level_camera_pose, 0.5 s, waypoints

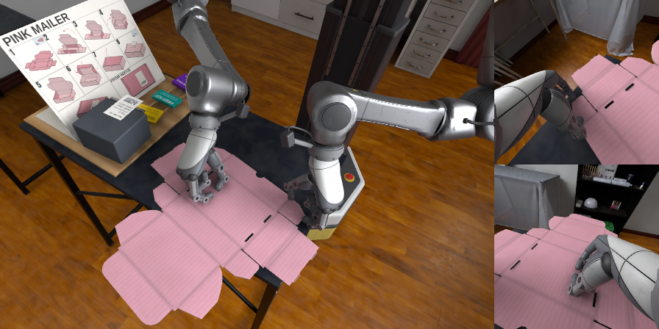R -33 566 372, 37 90 -22, -62 7 -78, 2, tips 18 37 119, 20 63 119, 7 47 75, -11 44 67. L 146 557 335, -35 93 12, -54 -31 78, 23, tips 15 -24 122, 17 -79 124, 7 -47 80, -11 -43 71. Base. Camera 1308, 5 78 63, 100 -7 0
R492641343537590478438507422002t500500500i500500500m500500500r500500500 L536639334465593512446469578023t500500500i500500500m500500500r500500500 B500500500

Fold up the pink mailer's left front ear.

R492645344538590479437508422011t499495503i498506504m500500502r500500502 L535637335465593513446469578022i500503500r501500500
